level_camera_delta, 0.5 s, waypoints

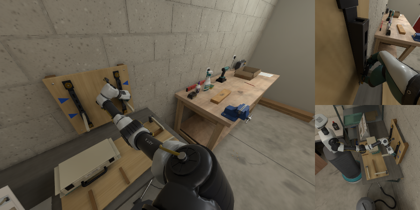R -272 449 706, -33 84 42, 79 0 62, 30, tips 15 24 124, 23 69 126, 6 69 125, -10 43 56, -22 42 51. Base. Head -60 36. Camera 707, 0 58 81, 100 0 0

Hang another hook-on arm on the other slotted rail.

R502501496500500499485t504538484i498477493m500483492r500500500l500500500 B500500500 E501500
